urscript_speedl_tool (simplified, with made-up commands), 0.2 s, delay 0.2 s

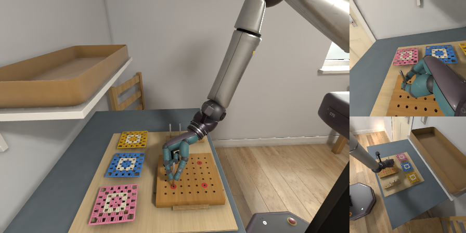R -10 387 354, -9 66 -75, -99 0 11, 0, tips 15 38 124, 17 53 126, 7 45 62, -10 43 55, -22 42 51. Base. Camera 1263, -1 49 87, 100 1 0

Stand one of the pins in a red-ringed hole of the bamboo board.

speedl(in_tool([-0.011, -0.002, 0.007, 0.00, 0.00, 0.00]), a=5)
rq_move(255)
set_thumb([0.000, 0.000, 0.000])
set_index([0.000, 0.000, 0.000])
set_middle([0.000, 0.000, 0.000])
set_ring([0.000, 0.000, 0.000])
set_little([0.000, 0.000, 0.000])
set_base([0.000, 0.000, 0.00])
